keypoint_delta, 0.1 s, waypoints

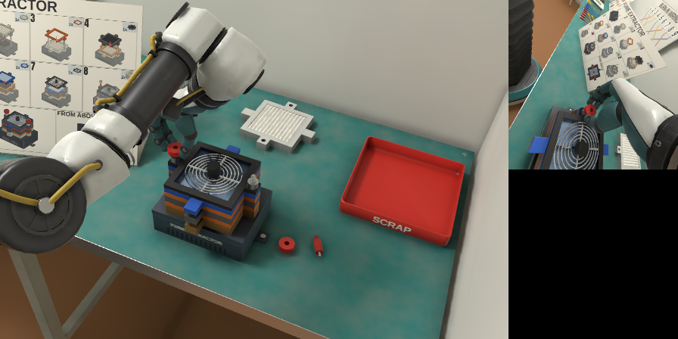R -97 586 670, 0 100 1, -80 0 61, 19, tips 16 29 124, 24 63 125, 5 62 125, -10 40 58, -21 40 53. Base. Camera 733, 4 69 73, 100 -6 0

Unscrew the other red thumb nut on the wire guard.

R501499501492501481503501517t500494500i500507500m500507500r500500502l500499501 B500500500
